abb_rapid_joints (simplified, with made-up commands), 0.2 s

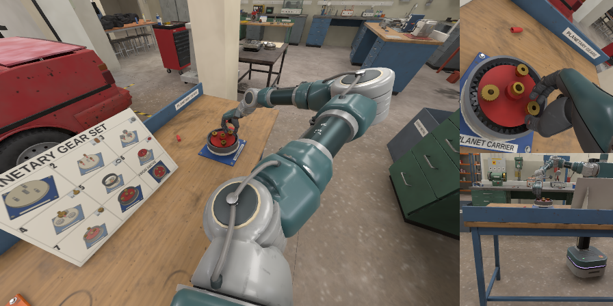R joints 69 131 -96 95 120 -33 -28, 187 -669 928, 1 0 -100, 92 -39 1, 27, tips 15 26 124, 24 68 125, 6 68 125, -10 40 66, -21 39 60. Torso joints 670. Base. Head -78 46. Camera 66 -85 1393, 14 -68 -72, -98 -21 0
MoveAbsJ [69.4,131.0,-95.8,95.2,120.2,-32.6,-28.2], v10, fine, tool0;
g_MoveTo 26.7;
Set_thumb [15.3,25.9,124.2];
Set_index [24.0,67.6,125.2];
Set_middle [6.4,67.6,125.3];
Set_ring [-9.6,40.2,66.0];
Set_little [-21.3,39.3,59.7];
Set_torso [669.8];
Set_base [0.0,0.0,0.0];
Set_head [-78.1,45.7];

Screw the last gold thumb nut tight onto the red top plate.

MoveAbsJ [76.8,129.9,-96.8,90.9,123.3,-41.5,-41.6], v150, fine, tool0;
g_MoveTo 7.8;
Set_thumb [15.2,30.7,124.1];
Set_index [23.5,66.5,124.7];
Set_middle [6.5,65.4,124.3];
Set_ring [-9.6,40.2,65.0];
Set_little [-21.0,38.6,59.0];
